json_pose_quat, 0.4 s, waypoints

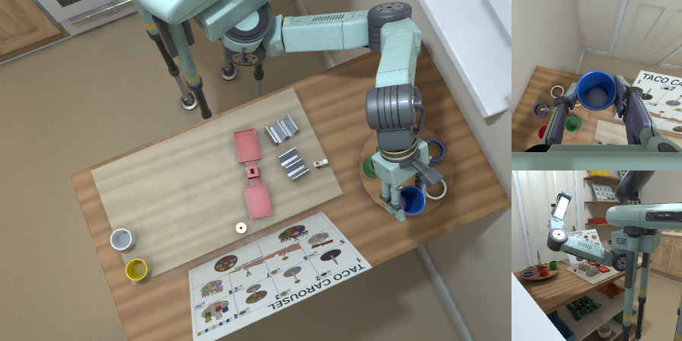R 782 -17 353, 65 -4 -76, -5 -100 1, 55. Base. Camera 646 -304 1120, -13 11 -99, 62 78 0
{"arm": {"position": [0.782, -0.017, 0.353], "rotation": [0.012, 0.937, -0.022, 0.349], "gripper": 0.055}, "base": [0.000, 0.000, 0.000]}

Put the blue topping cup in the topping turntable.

{"arm": {"position": [0.802, 0.082, 0.325], "rotation": [-0.019, 0.935, 0.057, 0.349], "gripper": 0.047}}
